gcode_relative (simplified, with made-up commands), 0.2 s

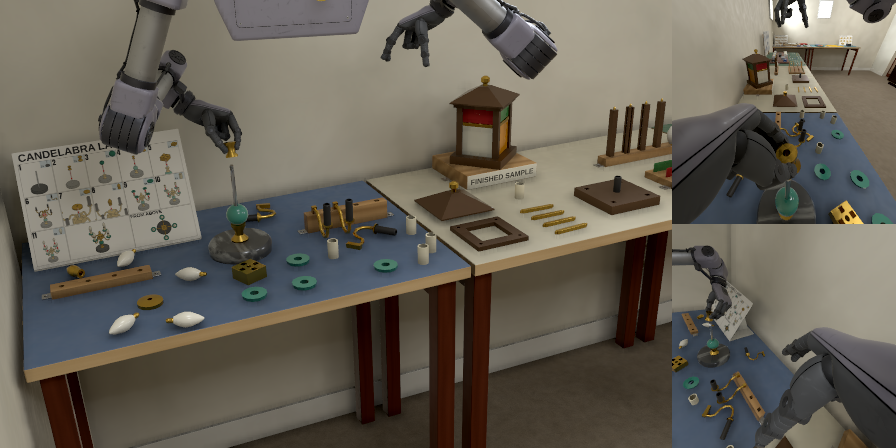R 395 -255 439, -21 25 -95, 66 75 5, 96, tips 15 -12 123, 26 105 124, 5 106 125, -11 40 66, -27 38 60. L 284 187 274, -47 -33 -82, -58 82 0, 11, tips 15 -33 124, 22 -61 126, 5 -58 125, -12 -43 56, -28 -41 51. Base. Camera -1501 -37 831, 92 -1 -40, -3 -100 -5

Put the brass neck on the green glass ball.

T2 G91 G1 X-0.8 Y0.9 Z-4.3 A2.0 B-4.6 C-0.1 S0.0
